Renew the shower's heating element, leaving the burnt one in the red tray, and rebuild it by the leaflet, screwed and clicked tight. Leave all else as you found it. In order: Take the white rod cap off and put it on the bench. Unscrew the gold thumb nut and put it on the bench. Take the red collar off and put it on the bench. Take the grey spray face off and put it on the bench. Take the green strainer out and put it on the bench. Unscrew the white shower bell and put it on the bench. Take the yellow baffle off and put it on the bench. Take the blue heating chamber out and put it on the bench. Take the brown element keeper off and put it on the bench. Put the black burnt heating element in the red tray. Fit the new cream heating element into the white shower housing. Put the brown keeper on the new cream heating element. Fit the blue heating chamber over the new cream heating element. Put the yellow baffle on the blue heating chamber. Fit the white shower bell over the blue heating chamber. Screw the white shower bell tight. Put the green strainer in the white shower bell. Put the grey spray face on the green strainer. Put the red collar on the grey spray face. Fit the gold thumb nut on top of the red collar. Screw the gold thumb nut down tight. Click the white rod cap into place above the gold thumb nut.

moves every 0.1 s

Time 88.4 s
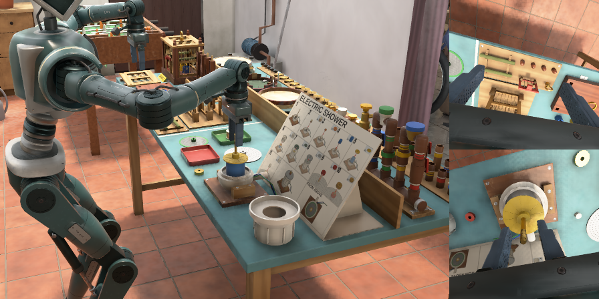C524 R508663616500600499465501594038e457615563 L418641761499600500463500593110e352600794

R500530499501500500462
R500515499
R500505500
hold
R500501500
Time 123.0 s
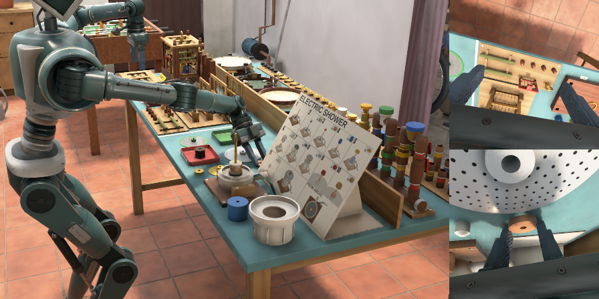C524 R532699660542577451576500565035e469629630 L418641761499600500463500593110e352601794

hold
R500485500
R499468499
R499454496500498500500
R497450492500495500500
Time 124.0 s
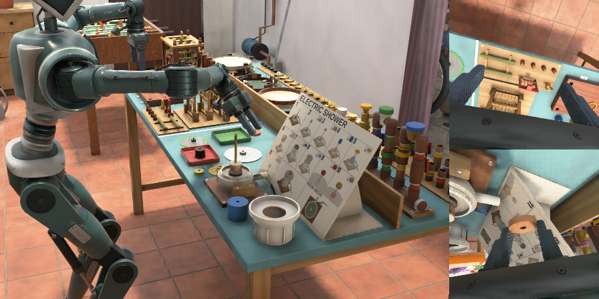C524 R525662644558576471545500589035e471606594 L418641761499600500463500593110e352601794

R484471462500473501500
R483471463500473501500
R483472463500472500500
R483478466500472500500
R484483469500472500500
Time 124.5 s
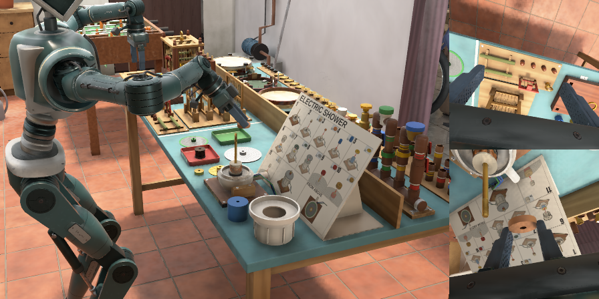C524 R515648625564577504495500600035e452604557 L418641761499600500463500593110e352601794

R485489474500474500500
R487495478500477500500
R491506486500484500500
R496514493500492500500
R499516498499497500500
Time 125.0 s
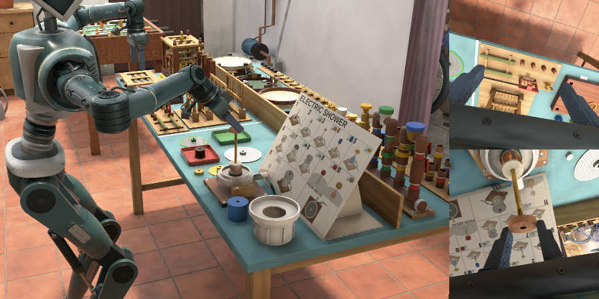C524 R510650617560577522466499594035e434609543 L418641761499600500463500593110e352601794

R500512499
R499507500
hold
hold
hold
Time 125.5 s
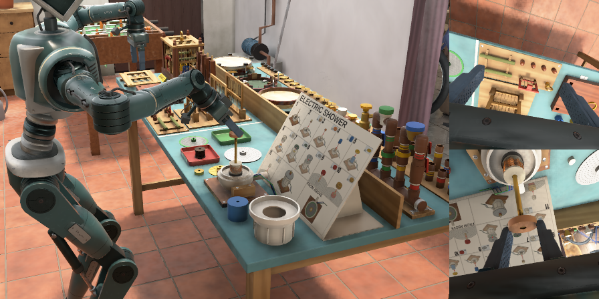C524 R510652617560577522465500594035e434610543 L418641761499600500463500593110e352601794

R501521500
R501543500
R501551500
R500545500
R500529500
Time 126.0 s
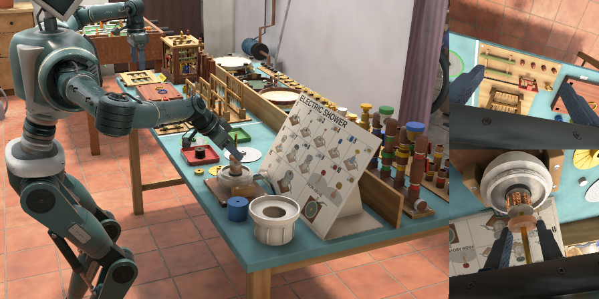C524 R510673616560577522465500594035e436612544 L418641761499600500463499593110e352601794

R500514500500500500524
hold
hold
hold
hold
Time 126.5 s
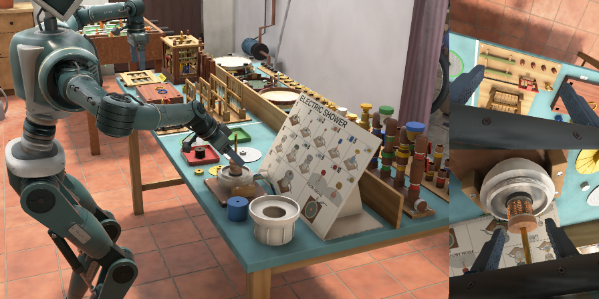C524 R510674616560577522465500594059e437612545 L418641761499600500463500593110e352601794

hold
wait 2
R488492495
R477484488500501500518
R479486477500502500500
R489496467500503500500
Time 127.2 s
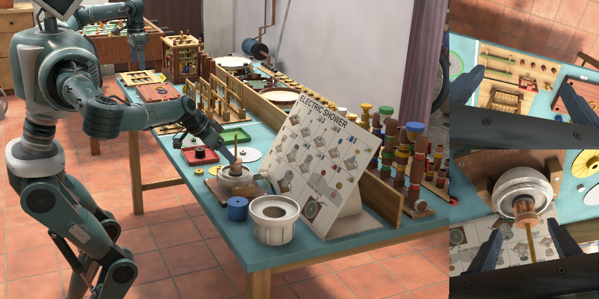C524 R503670611561577521467500594070e428612540 L417641761499600500463500593110e352601794

R502507458500505500500e469504489
R512516452501507500500e476505492
R517520448501508500500e483503495
R517519450500507500500e489501497
R514516458499506500500e493500498
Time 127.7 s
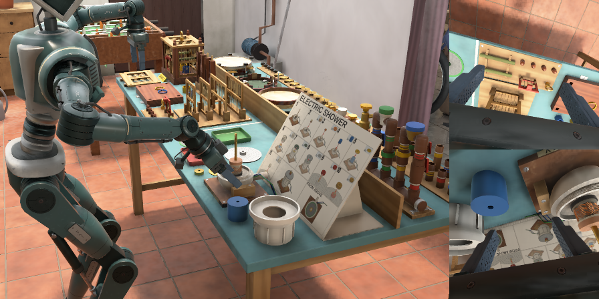C524 R508677586563577515478500597077e416614536 L418641761499600500463500593110e352601794

R510512470500505500500e496501499
R505506484500503500500
R502502494
hold
hold
hold
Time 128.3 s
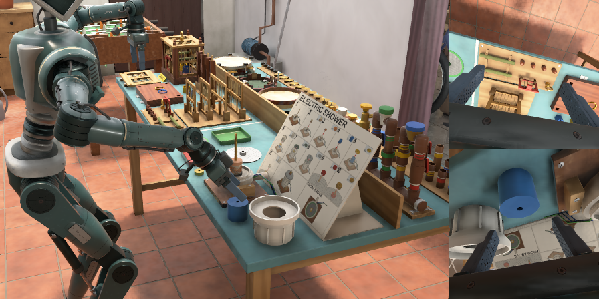C524 R510681577563577511482500598077e415614535 L418641761499600500463500593110e352601794

hold
R500499501
hold
R500500501
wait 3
R500513500
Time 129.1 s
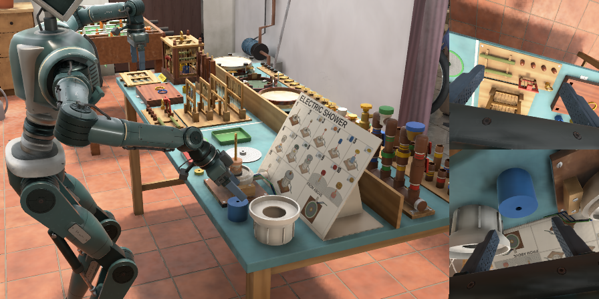C524 R511681578563576512482500598077e415614535 L418641761499600500463500593110e352601794

R500525499
R499529499
R499524499500500500460
R500514500500500500460
R500506500500500500460
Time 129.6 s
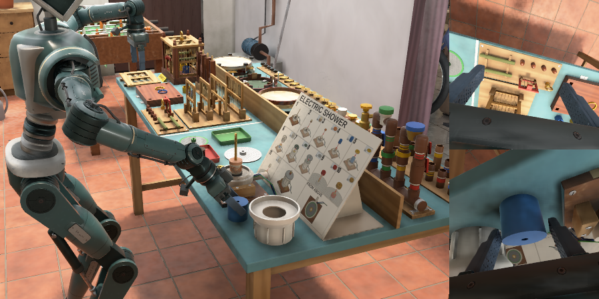C524 R510692578563577512482500598064e420614537 L418641761499600500463499593110e352601794

R500501501500500500460
R500500500500500500460
R500500500500500500490
R500500500500500500490
R500500500500500500490
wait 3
R500486501
R500470502
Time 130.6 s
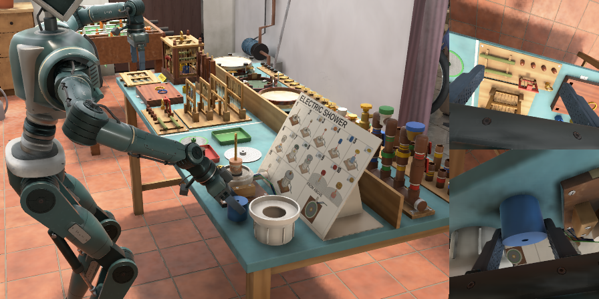C524 R510691578563576512482500598057e419613537 L418641761499600500463499593110e352601794

R499459506500499500500
R499454511e488502497
R499452518500498500500e494502498
R499453524500497500500e501501500
R498456527500497500500e508499502
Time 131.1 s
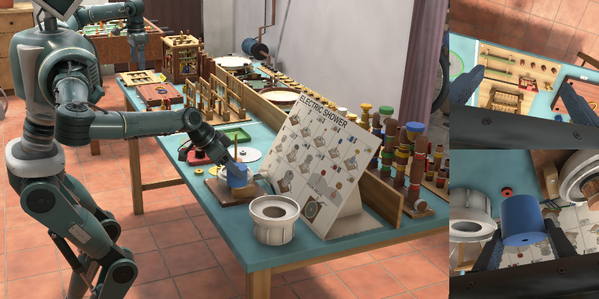C524 R510667585563577513479500598057e415614535 L418641761499600500463499593110e352601794

R498457530500497500500e513499504
R497459530500497500500
R498459531500496500500
R499463535500495500500
R500469540500495500500
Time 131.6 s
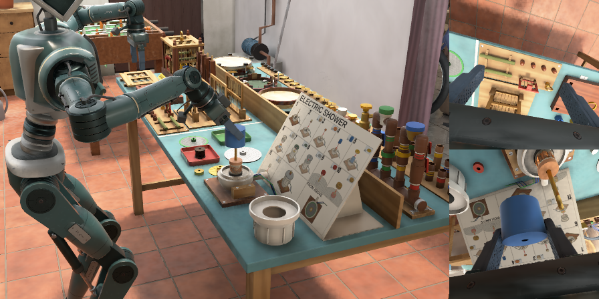C524 R509644602562577517473500596057e424612538 L418641761499600500463499593110e352601794

R502483540500494500500
R503499535500494500500
R502520522500496500500
R501535509
R500537502
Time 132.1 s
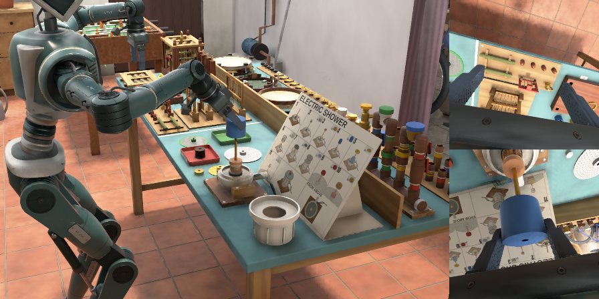C524 R510648617560577522466500594057e434610543 L418641761499600500463499593110e352601794

R499530500
R499519500
R500512500
R500506500
hold
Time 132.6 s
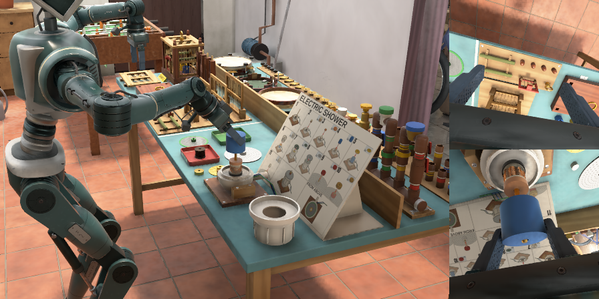C524 R510658617560577522466500594057e434611543 L418641761499600500463500593110e352601794

hold
hold
hold
R500519500
R501538500
R500545500
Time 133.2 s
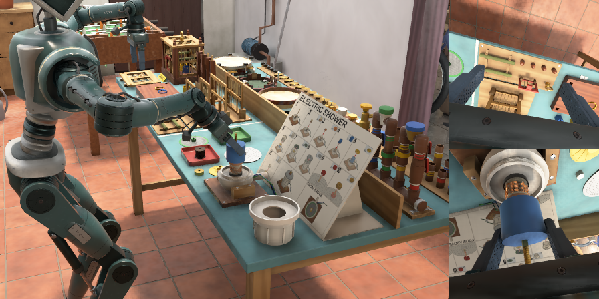C524 R510668617560577522466500594057e435612544 L418641761499600500463499593110e352601794

R500539500
R500524500
R500511500500500500521
R500503500
hold
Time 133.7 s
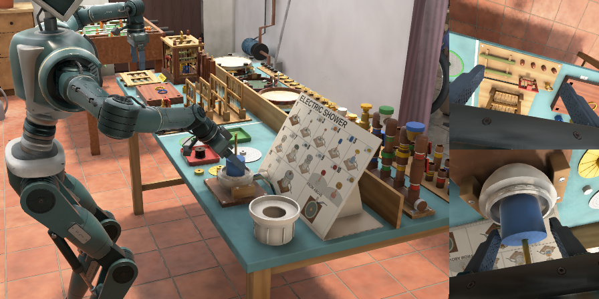C524 R510677617560577522465500594076e437613545 L418641761499600500463500593110e352601794

hold
hold
R500500500
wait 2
R488491495
R476481492500500501500
R468476496499500503500
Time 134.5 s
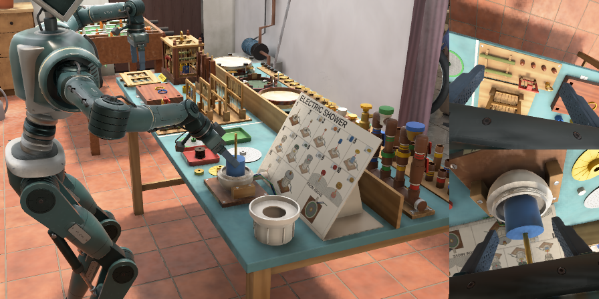C524 R504672615560577522466500594078e432613542 L418641761499600500463500593110e352601794

R467478505498500506460
R472486519496500511500
R478495531494499516500e536494522 Le499500500
R485506537493499518500e548492533
R492514536492500518500e550493541
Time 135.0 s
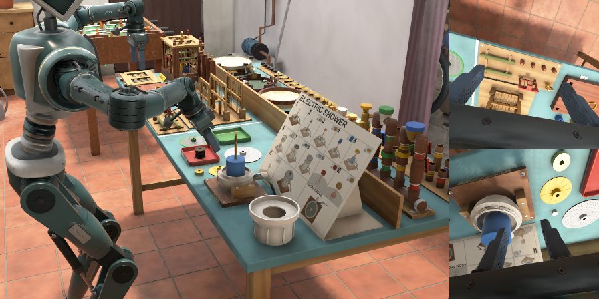C524 R492669628538591515465500594043e442610549 L418641761499600500463499593110e352601794

R498523535492500518500e547497545
R503529535493500518500e542499548
R507534535493500518500
R510535534494500517500
R510531528495500513500
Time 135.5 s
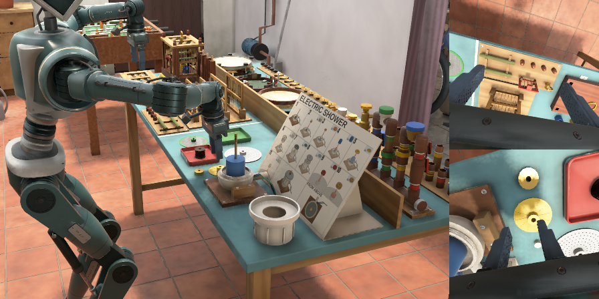C524 R495686647506600502465500594038e465611575 L418641761499600500463499593110e352601794

R509523520497500509500
R505513510498500505500
R502504503
R501500500
hold
hold
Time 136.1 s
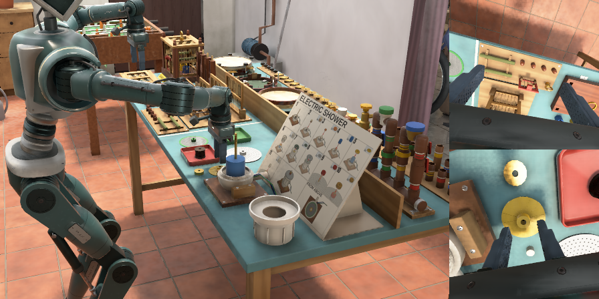C524 R497691651500600500465500594038e469615585 L418641761499600500463500593110e352601794

hold
hold
R500500499
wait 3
R500509500
R500518500
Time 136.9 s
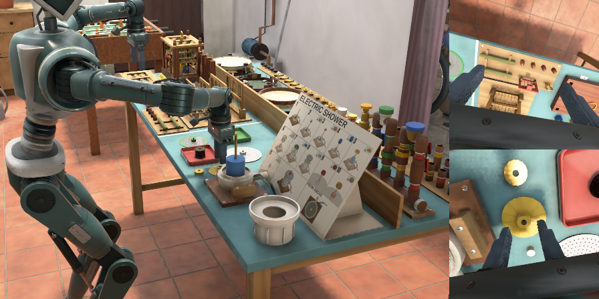C524 R497692650500600500465500594038e469615585 L418641761499600500463500593110e352601794

R500521500
R500517501500500500462
R500511500
hold
hold
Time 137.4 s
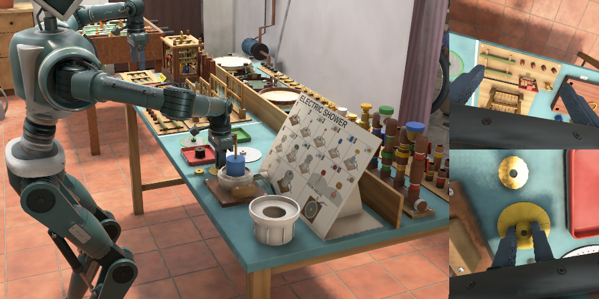C524 R497699650500600500465500594021e469619586 L418641761499600500463500593110e352601794

R500500500
hold
hold
R500485500
R500468500
R501455498
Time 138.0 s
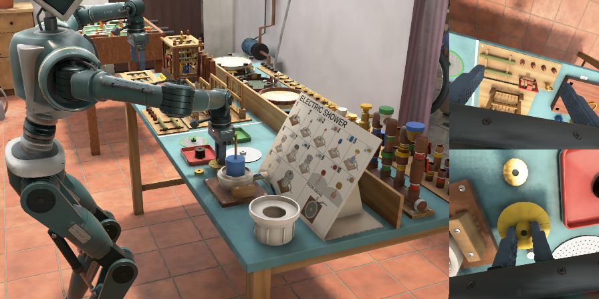C524 R497691650500600500465500594020e469616585 L418641761499600500463500593110e352601794

R501450496e497476490 Le500501500
R504448491
R506449485
R509451479
R511454474
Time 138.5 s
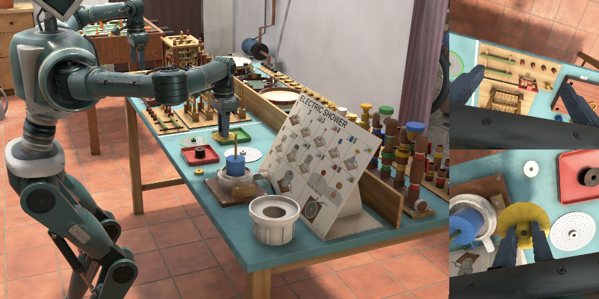C524 R500663642500600500465500594020e466605577 L418641761499600500463500593110e352601794

R512458469500500500500
R512461466
R513466462
R514473459
R513484463e489494485
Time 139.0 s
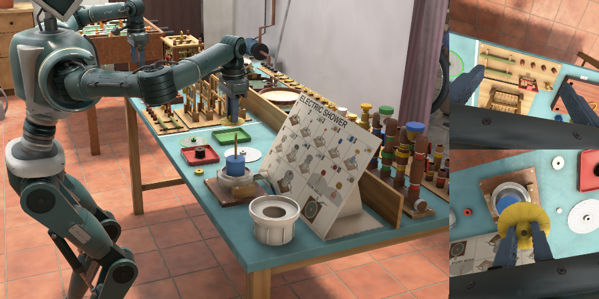C524 R507645622500600500466500594020e459600567 L418641761499600500463500593110e352601794

R510497471e491497488
R506511483e494504491
R502522493
R501521498
R500514500
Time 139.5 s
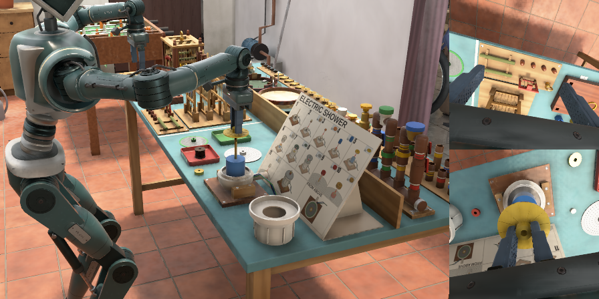C524 R509652616500600500465500594020e456602563 L418641761499600500463500593110e352601794

R500506501
hold
R500500500
hold
R500503500
R500519500
R500535500
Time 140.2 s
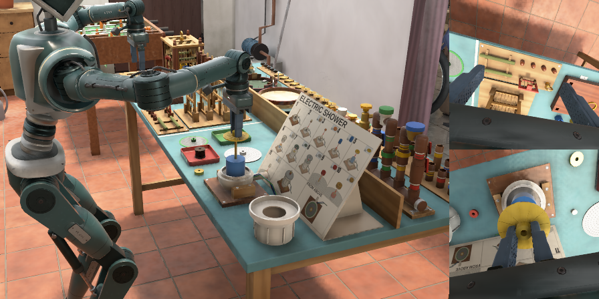C524 R509656616500600500465500594020e456603563 L418641761499600500463500593110e352601794

R500541500
R500537500
R500523500
R500511500501500500517
R500503500
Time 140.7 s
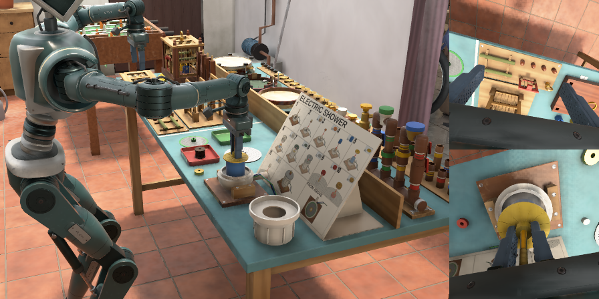C524 R509672616500600500465500594023e457608563 L418641761499600500463500593110e352601794

R500501500500500500500
hold
hold
hold
R500484500
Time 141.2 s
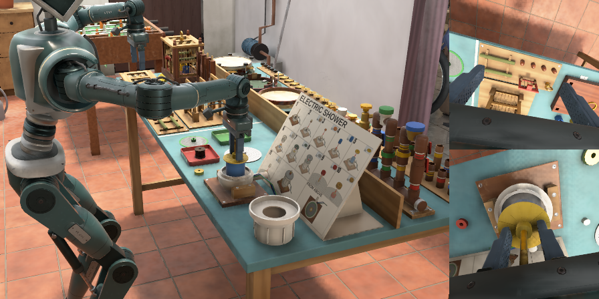C524 R509671616500600500465500594037e457608563 L418641761499600500463499593110e352601794

R500467500
R500454500
R500452499e499483501
R501465492500504500500
R503480482500508500500
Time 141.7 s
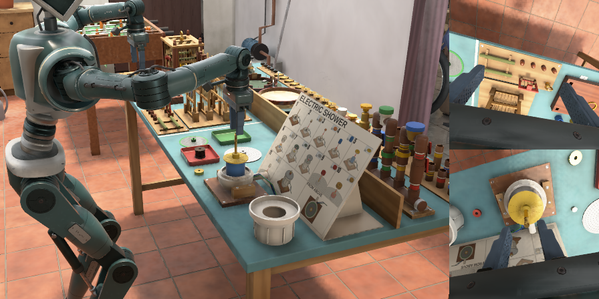C524 R509650614500600500469500595037e456602562 L418641761499600500463500593110e352601794

R506496469500513500500
R509503460500517500487
R510510453500519500500
R511514450500520500500
R511517449499519500500
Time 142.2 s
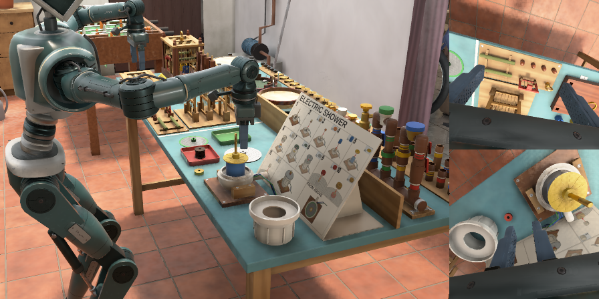C524 R513654590500600500501499600024e449605554 L418641761499600500463500593110e352601794

R511519449499518500500
R510520450500517500500
R510520449500517500500
R511521449500517500500
R511521449500517500500
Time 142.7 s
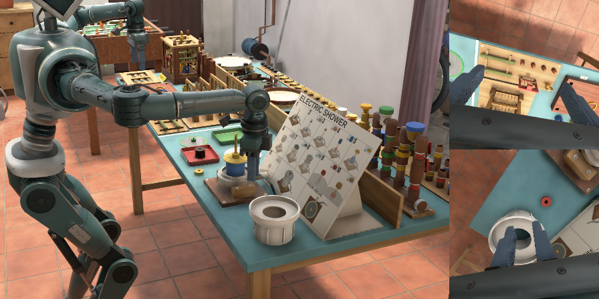C524 R518665563500600501533500594024e445608550 L418641761499600500463500593110e352601794

R511521449499517500500
R510520451499516499500e506502507
R509516459500513499500e509501508
R507511470500510499500
R504506485499506500500
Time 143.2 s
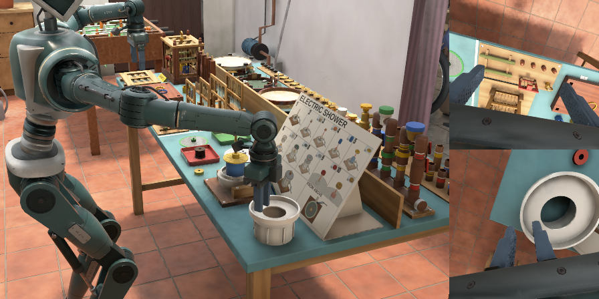C524 R522674541500600500555500584024e448610553 L418641761499600500463500593110e352601794

R502502495
hold
hold
R499509500
R499518500
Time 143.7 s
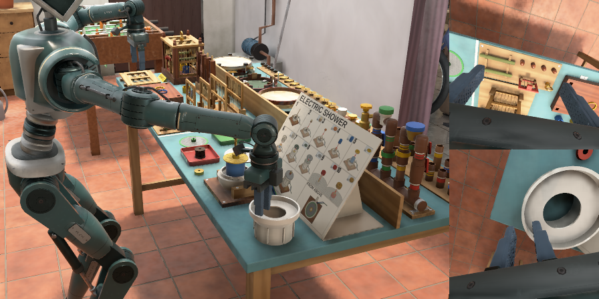C524 R522676540500600500556500583024e449611554 L418641761499600500463500593110e352601794

R500520500
R501517501500500500475
R500510501
R500504500
hold
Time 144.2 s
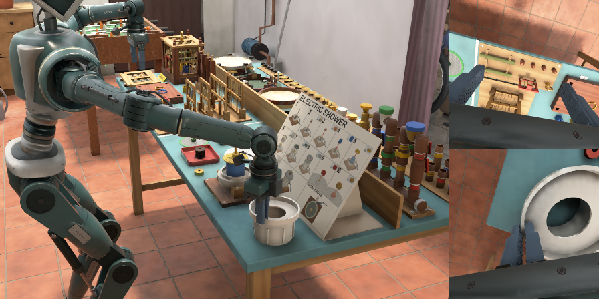C524 R522683541500600500556500583003e450613555 L418641761499600500463500593110e352601794

hold
hold
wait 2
R500484500
R500467501
R499453505501498500500
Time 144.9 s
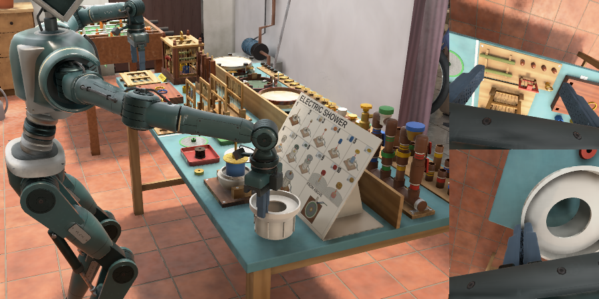C524 R522676541500600500556501583002e449611554 L418641761499600500463499593110e352601794

R498448511501495500500
R496449519500492500500
R494452528500488500500
R493457534500485500500
R493460539500484500500
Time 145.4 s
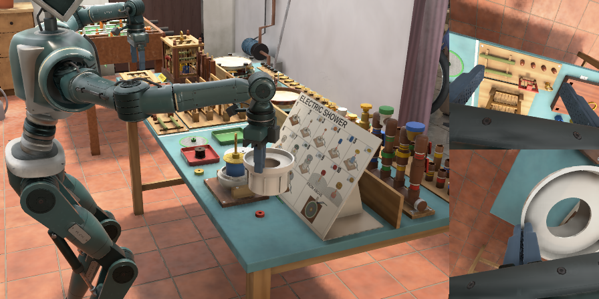C524 R520650552500600500540500592002e446605552 L418641761499600500463499593110e352601794

R493464543500482500500
R493467543501482500500e503487505
R492471544501481501500
R492476544500481501500
R493482544500481500500
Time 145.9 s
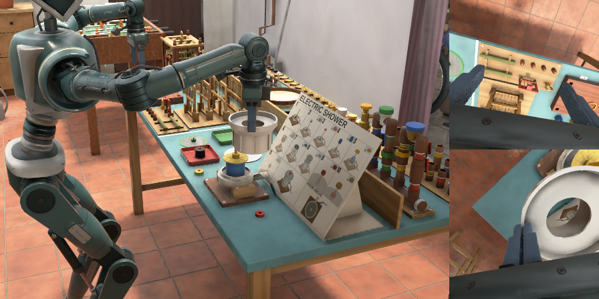C524 R517633576500600500507501600002e448599555 L418641761499600500463499593110e352601794

R494487543501481500500
R494492543501481500500
R493500541500482500500
R495516533500485500500
R497533523501489500500
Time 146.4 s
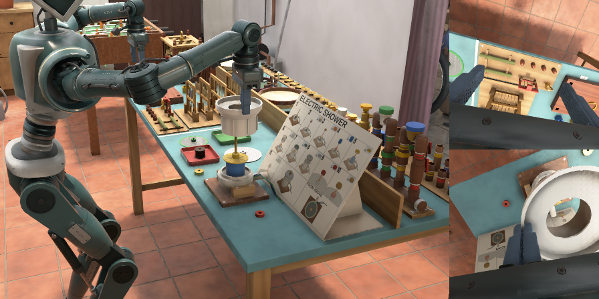C524 R514632598500600499473501596002e453598560 L418641761499600500463500593110e352601794

R498546511
R499552503
R500551500
R500545500e500509498
R500535500
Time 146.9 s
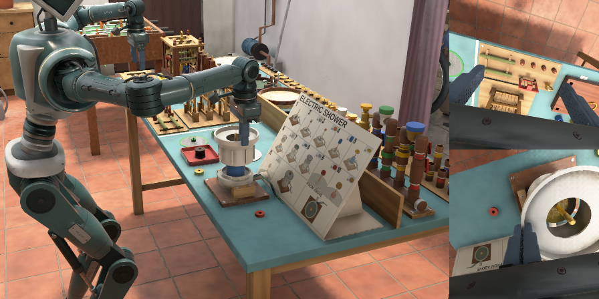C524 R513658601500600500469500595002e452605558 L418641761499600500463500593110e352601794

R500525500
R500517500
R500512500
hold
hold
